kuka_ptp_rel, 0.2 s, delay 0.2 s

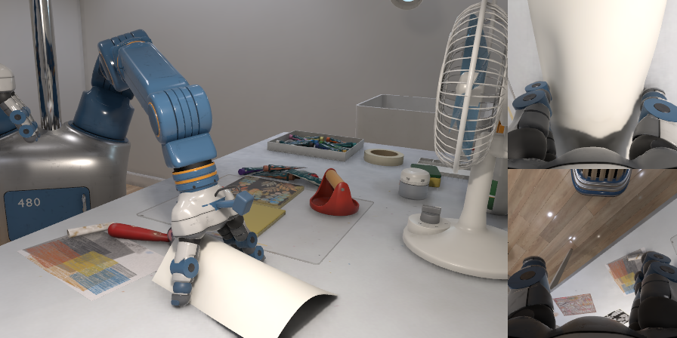R joints -17 29 6 102 -25 60 -53, 446 -52 169, 0 0 -100, 0 100 0, 115, tips 0 -72 116, 15 70 117, -15 70 117. L joints -5 77 -41 32 9 58 118, 713 277 20, 23 21 -95, 57 -82 -4, 115, tips 0 74 114, 15 -64 121, -15 -77 114. Torso joints 60. Camera 1245 139 320, -91 31 -27, 32 95 4

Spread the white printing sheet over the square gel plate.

R: PTP_REL {A1 0.00, A2 0.05, A3 0.00, A4 -0.07, A5 0.00, A6 0.03, A7 -0.01}
L: PTP_REL {A1 0.09, A2 0.10, A3 0.01, A4 -0.26, A5 0.01, A6 0.14, A7 0.01}
L: GRIP(67.8)
L: SET_thumb({thumb_x 0.0, thumb_y 0.4, thumb_z 0.1})
L: SET_index({index_x 0.0, index_y -1.3, index_z -2.2})
L: SET_middle({middle_x 0.0, middle_y 0.9, middle_z -1.7})
